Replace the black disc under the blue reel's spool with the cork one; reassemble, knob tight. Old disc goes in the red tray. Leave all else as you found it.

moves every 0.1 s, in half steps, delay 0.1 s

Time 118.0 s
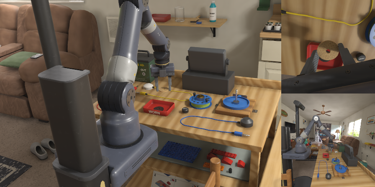C526 R517672608500600500600500496049e490552556

R603490469
R599490467
R598490469
R601490468
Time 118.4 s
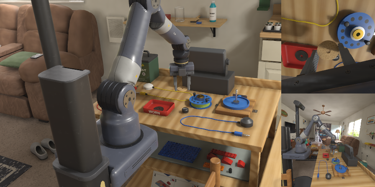C526 R539670602500600500600500496049e500554552

R603490469
R601490468
R601490468
R598492469
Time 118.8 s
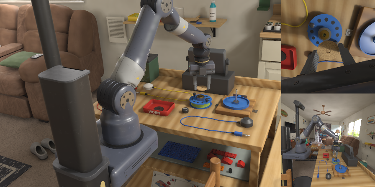C526 R561668595500600500600500496049e510557550

R598492469
R598490469
R596490470
R586492471
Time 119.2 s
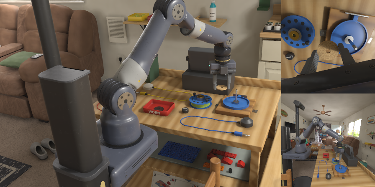C526 R583666588500600500600500496049e521564547

R566492479
R548494484
R522496491
hold
